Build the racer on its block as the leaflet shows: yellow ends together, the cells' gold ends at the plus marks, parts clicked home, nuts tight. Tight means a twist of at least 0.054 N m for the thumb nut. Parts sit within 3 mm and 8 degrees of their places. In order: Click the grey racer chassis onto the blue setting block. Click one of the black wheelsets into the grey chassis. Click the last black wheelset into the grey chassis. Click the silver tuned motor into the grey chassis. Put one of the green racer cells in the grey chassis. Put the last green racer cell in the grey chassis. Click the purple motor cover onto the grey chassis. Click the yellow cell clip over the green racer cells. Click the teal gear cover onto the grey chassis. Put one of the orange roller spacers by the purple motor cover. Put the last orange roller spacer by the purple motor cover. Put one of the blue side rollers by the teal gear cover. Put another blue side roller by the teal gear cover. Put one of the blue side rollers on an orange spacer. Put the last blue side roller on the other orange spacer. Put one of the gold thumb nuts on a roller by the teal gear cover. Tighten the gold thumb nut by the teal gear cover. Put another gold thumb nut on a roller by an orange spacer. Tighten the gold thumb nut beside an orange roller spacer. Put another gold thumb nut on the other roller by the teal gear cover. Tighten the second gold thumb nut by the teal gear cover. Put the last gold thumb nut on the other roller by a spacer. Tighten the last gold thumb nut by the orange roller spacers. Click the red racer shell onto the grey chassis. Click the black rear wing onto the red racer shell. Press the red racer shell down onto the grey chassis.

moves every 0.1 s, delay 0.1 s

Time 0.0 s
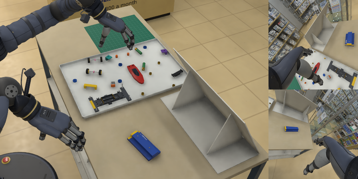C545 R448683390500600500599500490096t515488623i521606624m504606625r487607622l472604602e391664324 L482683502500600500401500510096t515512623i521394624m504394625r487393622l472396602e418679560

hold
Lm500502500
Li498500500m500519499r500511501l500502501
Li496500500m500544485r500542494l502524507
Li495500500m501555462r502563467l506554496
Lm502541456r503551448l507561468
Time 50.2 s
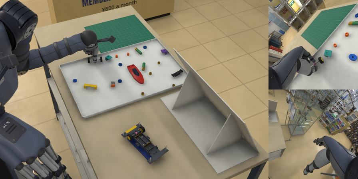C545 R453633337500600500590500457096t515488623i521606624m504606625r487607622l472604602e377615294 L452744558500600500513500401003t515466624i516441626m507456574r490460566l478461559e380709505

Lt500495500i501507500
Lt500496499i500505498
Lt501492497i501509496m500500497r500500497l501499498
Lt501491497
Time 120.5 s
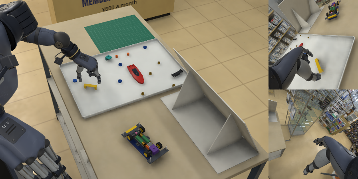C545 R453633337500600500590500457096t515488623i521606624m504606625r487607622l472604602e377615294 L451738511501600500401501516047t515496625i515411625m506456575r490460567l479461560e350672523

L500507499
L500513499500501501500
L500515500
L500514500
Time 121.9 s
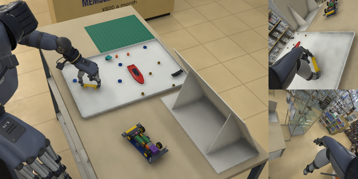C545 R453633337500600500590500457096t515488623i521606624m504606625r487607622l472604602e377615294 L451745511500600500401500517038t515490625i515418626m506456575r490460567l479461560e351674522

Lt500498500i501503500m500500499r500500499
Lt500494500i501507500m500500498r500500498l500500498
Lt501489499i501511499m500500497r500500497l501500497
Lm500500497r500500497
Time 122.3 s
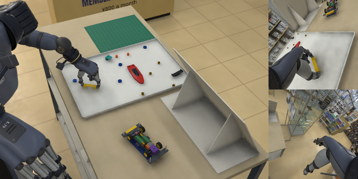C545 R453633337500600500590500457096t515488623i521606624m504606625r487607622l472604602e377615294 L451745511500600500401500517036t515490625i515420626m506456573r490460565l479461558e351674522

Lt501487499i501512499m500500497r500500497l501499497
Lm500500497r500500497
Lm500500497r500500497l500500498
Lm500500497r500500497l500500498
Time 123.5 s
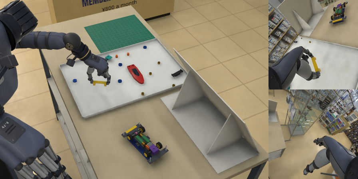C545 R453633337500600500590500457096t515488623i521606624m504606625r487607622l472604602e377615294 L466734505500600500401500511036t515489624i515420625m506455564r490458556l478459551e360687521

L549489478501494500500
L546489473501492500500
L543490468500490500500
L538492462500489500500
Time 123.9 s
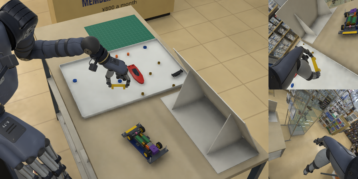C545 R453633337500600500590500457096t515488623i521606624m504606625r487607622l472604602e377615294 L489730493499600500400499498037t515489624i515420625m506455563r490457556l478459551e392705518

L533494457500487500500
L527496453500485500500
L523498451500484499500
L519499448500484499500
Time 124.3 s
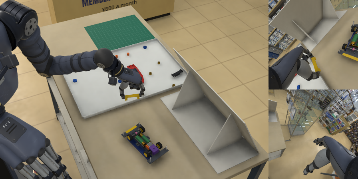C545 R453633337500600500590500457096t515488623i521606624m504606625r487607622l472604602e377615294 L501728473500600500403500476037t515489624i515420625m506455563r490457556l478459551e413714501

L516499447500484500500
L512500446500484500500e532504454
L510501447500483500500e530499459
L507501450500484500500e524497456
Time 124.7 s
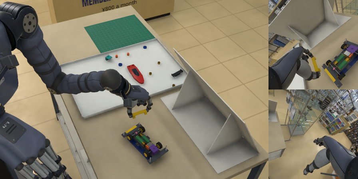C545 R453633337500600500590500457096t515488623i521606624m504606625r487607622l472604602e377615294 L506728452500600500410500456037t515489624i515420625m506455563r490457556l478459551e423717485

L505501454500485500500e517496454
L503502463500489500500
L502501475500492500500
L501501488
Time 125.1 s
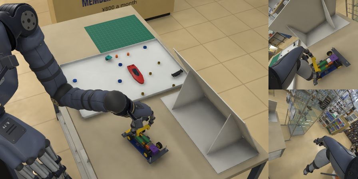C545 R453633336500600500590500457096t515488623i521606624m504606625r487607622l472604602e377615294 L508728434500600500422500438037t515489624i515420625m506455563r490457556l478459551e432715464

hold
Lt502487499i500511499
hold
L500501500
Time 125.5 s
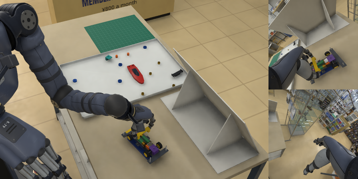C545 R453633337500600500591500457096t515488623i521606624m504606625r487607622l472604602e377615294 L509729433500600500422500437037t516489624i515420625m506455563r490457556l478459551e432714463

L500509500
L500518501
L500520501
L500517500
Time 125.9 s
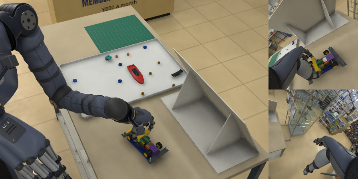C545 R453633337500600500590500457096t515488623i521606624m504606625r487607622l472604602e377615294 L509735433500600500422500437037t516489624i514420625m506455563r490457556l478459551e430715464

L500512500
L500508500
L500504500t500487499i502512499
hold
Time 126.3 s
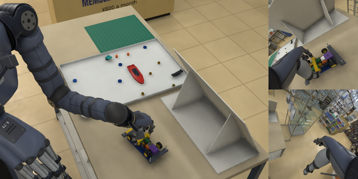C545 R453633337500600500590500457096t515488623i521606624m504606625r487607622l472604602e377615294 L509738433500600500422500437037t516489624i515420625m506455563r490457556l478459551e429716465

hold
L500504500t501478497i502522497m500501501r500501501l500500501
L500507500t502464492i504534491
L500509500t503459489i505539488r500500501
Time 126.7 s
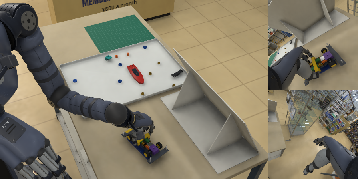C545 R453633337500600500590500457096t515488623i521606624m504606625r487607622l472604602e377615294 L509739433500600500422500437035t515488624i515421625m506455563r490458556l478459552e428716465

L500511500t504458488i505540487r500499500
L500511500m500500499r500499499l500500499
Li496540486
Li490531488
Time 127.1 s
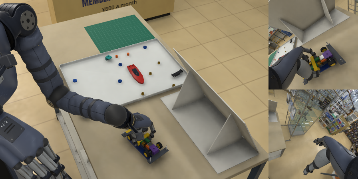C545 R453633337500600500591500457096t515488623i521606624m504606625r487607622l472604602e377615294 L508740433500600499423500437029t516486624i530429625m506455563r490457556l478459551e428716465

hold
hold
L499508504
L499510504
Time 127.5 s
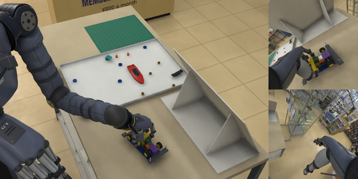C545 R453633336500600500590500457096t515488623i521606624m504606625r487607622l472604602e377615294 L509740432501600499422500438029t512485624i524428625m506455563r490457556l478459551e428716464

L499511504
hold
hold
L499513504
L499515505
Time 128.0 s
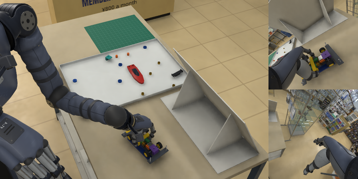C545 R452633336500600500590500457096t515488623i521606624m504606625r487607622l472604602e377615294 L509740432502600499422501438029t512485624i524428625m506455563r490457556l478459551e428716465

L499515505
hold
hold
L498510505
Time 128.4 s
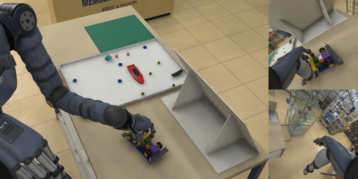C545 R452633336500600500590500457096t515488623i521606624m504606625r487607622l472604602e377615294 L509741432502600499422501438029t512486624i524428625m506455563r490457556l478459551e428716465

L498505505
L499504504
L500503504
L499503505
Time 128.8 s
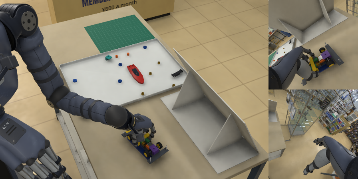C545 R453633336500600500590500457096t515488623i521606624m504606625r487607622l472604602e377615294 L509740432501600499422500438029t513486624i524428625m506455563r490457556l478459551e428716464

hold
L498503505
L497503505
L498504504t505461489i496532488
L498504503
L499503503
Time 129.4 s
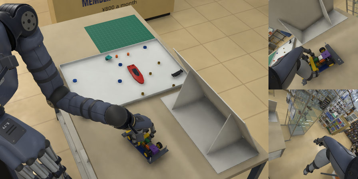C545 R453633336500600500590500457096t515488623i521606624m504606625r487607622l472604602e377615294 L509740432501600499422500438029t513485624i525428625m506455563r490457556l478459551e428716464

L501504503
L500504503
L499505504
hold
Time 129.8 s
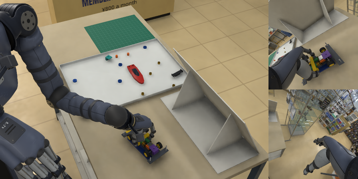C545 R453633336500600500591500457096t515488623i521606624m504606625r487607622l472604602e377615294 L509740432501600499422500437029t513486624i526428625m506455563r490457556l478459551e428716464

hold
L499508504
L499510504
Le500500506
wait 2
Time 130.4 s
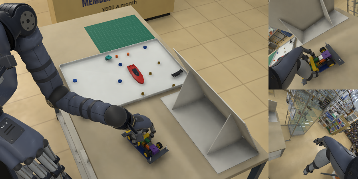C545 R452633336500600500590500457096t515488623i521606624m504606625r487607622l472604602e377615294 L509740432501600499422501437029t513486624i525428625m506455563r490457556l478459551e428716465

hold
L499512503
L499515503
hold
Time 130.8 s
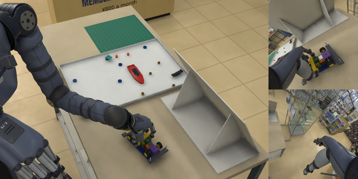C545 R452633336500600500590500457096t515488623i521606624m504606625r487607622l472604602e377615294 L509741432502600499422501437029t513486624i525428625m506455563r490457556l478459551e428716465

hold
hold
L499507504t505468492i494525492m500499500
L499498504t504474495i493519495
L499485504t503479496i493516496
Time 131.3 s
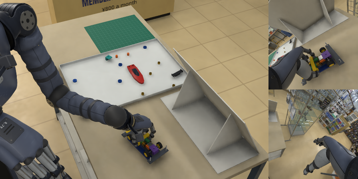C545 R453633336500600500590500457096t515488623i521606624m504606625r487607622l472604602e377615294 L509740432501600499422500438029t512485624i523427625m506455563r490457556l478459551e428716465

L499472504t505482498i496514497
L499466501t504485498i499514497
L500476502t502484498i500506499
L501489500
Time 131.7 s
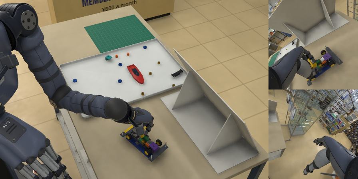C545 R453633337500600500591500457096t515488623i521606624m504606625r487607622l472604602e377615294 L508731433500600500422500437008t516471622i517440622m506455563r490457556l478459551e431715464

Lt499506502i497492503m500502512r500503510l501502509
Lt499504503i498494504
Lt499502502
Lt500496501i500503501
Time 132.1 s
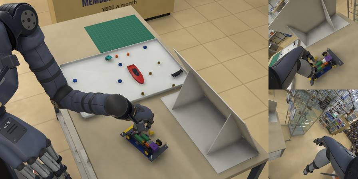C545 R453633337500600500591500457096t515488623i521606624m504606625r487607622l472604602e377615294 L509729433500600500422500437010t515471624i515436626m506457573r490460565l478461559e432714463

L500497500t500504500i500496499
L500493500
L500492500
hold
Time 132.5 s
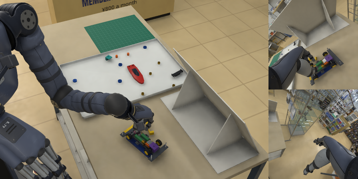C545 R453633337500600500590500457096t515488623i521606624m504606625r487607622l472604602e377615294 L509727433500600500422500437013t515473624i516433625m506457575r490460566l478461560e433714462

hold
hold
hold
L501501503502504500500t500509500i499491500
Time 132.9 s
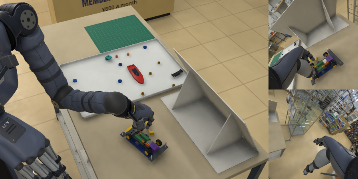C545 R453633337500600500590500457096t515488623i521606624m504606625r487607622l472604602e377615294 L509726433500600500422500437015t515474624i516432625m506457575r490460566l478461560e433714462

L502501505504510500500t500518500i499482500
L503501508506516500500t500519500i500481500
L503502510507521501500i500488500
L504502511507526500500
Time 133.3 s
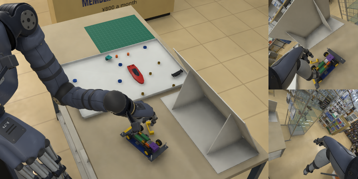C545 R453633337500600500590500457096t515488623i521606624m504606625r487607622l472604602e377615294 L510727436500600508410504456043t515493624i515413625m506457575r490460566l478461560e433714470

L504503512506530499500
L504503512506532499500e498497546
L503503512506532498500e499493548
L503503511505531498500
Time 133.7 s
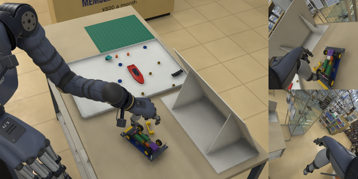C545 R453633337500600500590500457096t515488623i521606624m504606625r487607622l472604602e377615294 L512728441508598517400507502046t515495624i515412625m506457575r490460566l478461560e433713488

L502503510504530498500
L502502509504529497500
L501502508504527497500
L501503508505526497500
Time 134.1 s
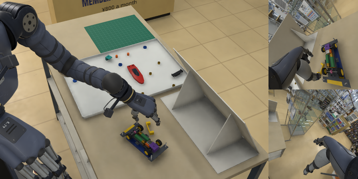C545 R453633337500600500591500457096t515488623i521606624m504606625r487607622l472604602e377615294 L513729445519596518411509544046t515495624i515412625m506457575r490460566l478461560e433707506

L502503507505525497500
L502503507505524497500
L501503507505523497500
L500503507506522496500
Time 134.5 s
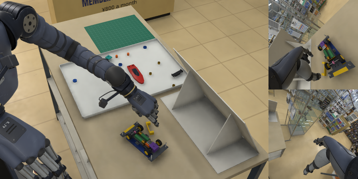C545 R453633337500600500590500457096t515488623i521606624m504606625r487607622l472604602e377615294 L514730448530594517433508574046t515495624i515412625m506457575r490460566l478461560e435698520

L501502506506522496500
L501502506506521496500
L501502505506519496500
L501502504505516497500
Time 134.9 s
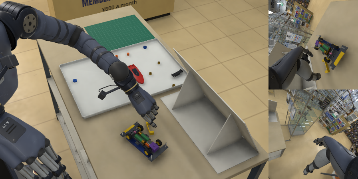C545 R453633337500600500590500457096t515488623i521606624m504606625r487607622l472604602e377615294 L515731451541590515460503591046t515495624i515412625m506457575r490460566l478461560e439687529

L501501503504512498500
L500501502502507499500
hold
L500501500500500500500
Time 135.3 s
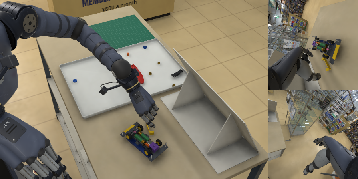C545 R453633337500600500590500457096t515488623i521606624m504606625r487607622l472604602e377615294 L515731451545588513471500596046t515495624i515412625m506457575r490460566l478461560e441683532

L500500500
hold
hold
hold
L499509500500501500500t500499500i500501500
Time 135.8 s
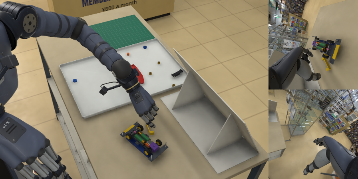C545 R453633337500600500590500457096t515488623i521606624m504606625r487607622l472604602e377615294 L515731451545588514471500596046t515495624i515412625m506457575r490460566l478461560e441683532

L499518500500502500500
L499524501500503500500
L500524501500503500500
L500520500
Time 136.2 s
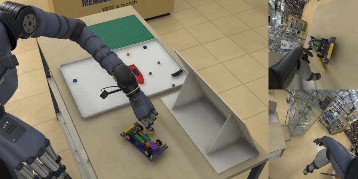C545 R453633337500600500590500457096t515488623i521606624m504606625r487607622l472604602e377615294 L515740451545588512474500597045t515494624i515413625m506457575r490460566l478461560e440685531

L500515500
L499512500
L499512500
L500507500
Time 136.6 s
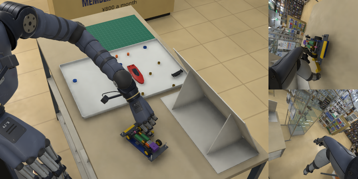C545 R453633337500600500590500457096t515488623i521606624m504606625r487607622l472604602e377615294 L515746451545588512475500597044t515494624i515413625m506457575r490460566l478461560e439687529

hold
Li501499500
Lt500496500i501505500
Lt500495500i501506500
Li501506500
Lt501496500i501506500
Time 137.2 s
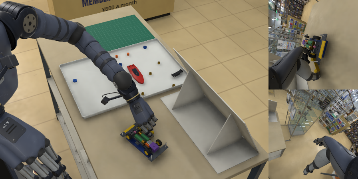C545 R453633337500600500590500457096t515488623i521606624m504606625r487607622l472604602e377615294 L515747451545588511475501597040t514492624i515417625m506457575r490460566l478461560e439688529

Lt501496500i500505500
Lt501498500i500502500
Lt501494500i501506500m500500498r500500499l501500499
Lt501489500i501510500m500500497r500500497l501500497
Lt501488499i501511499m500500497
Lt501487499i501512499m500500497r500500497l501500497
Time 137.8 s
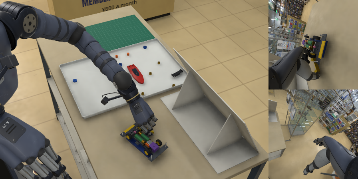C545 R453633337500600500590500457096t515488623i521606624m504606625r487607622l472604602e377615294 L515747451545588512475500597036t514490624i515420625m506456572r490460564l479461558e439688529

Li501513498m500500497r500500497l501500498
Lm500500497l500500498
Lm500500497r500500497l500500498
hold
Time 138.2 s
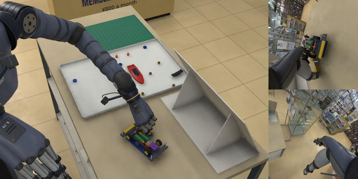C545 R453633337500600500590500457096t515488623i521606624m504606625r487607622l472604602e377615294 L515747451545588512475500597036t514489624i514420625m506456568r490460560l479460555e439688529

L501499500i502512499m500500497r500499497l500499498
L501496501
L502493501m500500497r500499498l500499498
L502492500
L503493500498498502500
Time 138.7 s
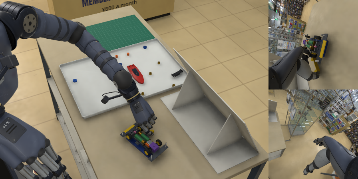C545 R453633337500600500590500457096t515488623i521606624m504606625r487607622l472604602e377615294 L515745452545588512475500597036t514489624i515420625m506456565r490459557l478459552e439687529

L503494501495495504500m500499499r500499499l500499499
L503494503492492506500
L503494504489490508500
L504494505488489509500m500499499r499498499
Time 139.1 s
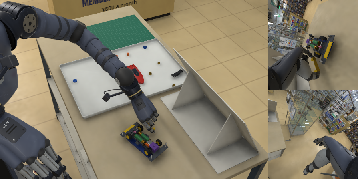C545 R453633337500600500590500457096t515488623i521606624m504606625r487607622l472604602e377615294 L516743452540591509468505595036t514489624i515420625m506456563r490458556l478458551e440686530

L505495505489489509500
L505495505489489509500
L504495504488489509500
L503497505489489509500
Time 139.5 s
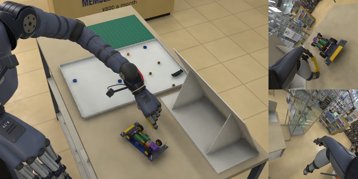C545 R453633337500600500590500457096t515488623i521606624m504606625r487607622l472604602e377615294 L518740454525597496449516585037t514489624i515420625m506455562r490457556l478458551e438685531

L503497505489489509500
L503497505488489509500
L503499505488489509500
L503500505489489508500
